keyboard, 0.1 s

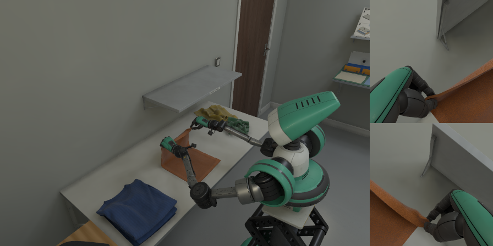R 33 999 1544, -60 72 36, -62 -70 36, 0, tips 16 40 124, 17 53 126, 6 45 63, -10 43 56, -22 42 51. L -144 995 1331, -45 71 54, 46 70 -55, 0, tips 13 -42 124, 17 -52 126, 6 -45 63, -10 -43 56, -22 -42 51. Base. Camera 1170, -1 53 85, 100 2 0

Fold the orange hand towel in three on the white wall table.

R> a1 f5 s1 L> a1 f6 s1
